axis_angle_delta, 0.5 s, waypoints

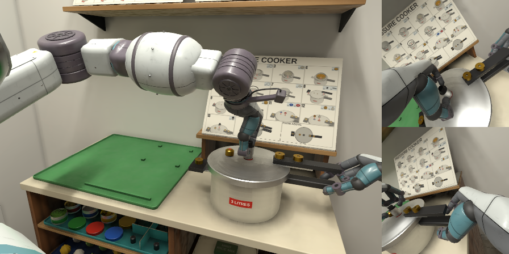R 829 -327 107, -20 80 -57, 97 25 1, 29, tips 23 23 153, 22 92 154, 9 54 86. L 774 -120 165, 0 1 -100, -99 -17 0, 23, tips 24 -27 133, 25 -88 135, 9 -55 84. Base. Camera 137 -352 455, 79 52 -32, 56 -83 1

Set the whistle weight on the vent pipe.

right position: 0.0 -0.1 0.1; rotation: -0.02 0.98 0.21 0.8; gripper: 3.0; thumb: -0.1 -0.1 0.0; index: 0.0 0.1 0.0; middle: 0.0 0.0 0.6
left position: 0.0 0.0 0.3; rotation: 0.36 0.92 -0.13 0.3; gripper: 2.1; thumb: 0.0 -0.2 0.0; index: 0.0 0.0 0.0; middle: 0.0 0.0 0.8
base: 0.0 0.0 0.0
